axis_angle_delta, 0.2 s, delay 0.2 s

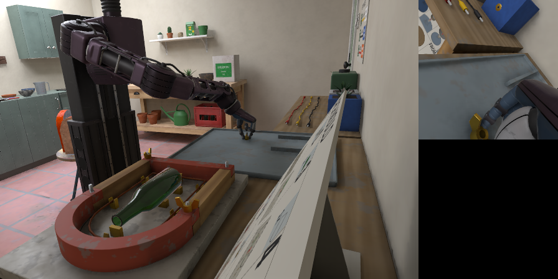R 466 214 21, 0 0 -100, 81 59 0, 4, tips 12 26 104, 15 49 105, 5 36 56, -8 34 51, -18 33 46. Base. Camera 919 -683 321, -55 78 -29, 83 56 -6

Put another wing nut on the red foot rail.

position: 0.1 -0.5 1.7; rotation: 0.01 0.06 -1.00 0.7; gripper: 0.0; thumb: 0.2 1.6 -0.5; index: 0.1 -1.5 -0.6; middle: 0.0 0.1 -0.2; ring: 0.0 0.1 -0.2; little: 0.0 0.1 -0.2
base: 0.0 0.0 0.0
